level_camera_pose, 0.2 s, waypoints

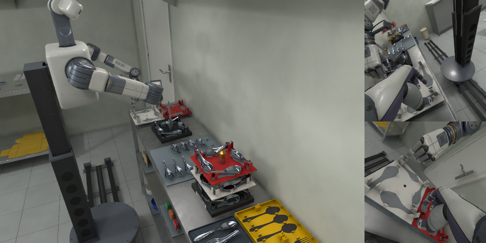R -203 738 1639, 20 98 7, -35 1 94, 24, tips 15 19 124, 16 73 125, 7 43 74, -10 40 66, -22 39 60. L -393 741 1726, -20 98 -7, -34 0 94, 22, tips 15 -21 124, 15 -72 126, 7 -43 74, -9 -40 66, -21 -39 59. Base. Camera 847, -3 46 89, 100 5 0
R449684660520598507465501594024t500500500i500500500m500500500r500500500l500500500 L402685681480598493466500594022t500500500i500500500m500500500r500500500l500500500 B500500500

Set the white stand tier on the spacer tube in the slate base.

R449689660520598507465500594011t501508499i500493498m500500499r500501499l501500499 L402689682480598493465500594022
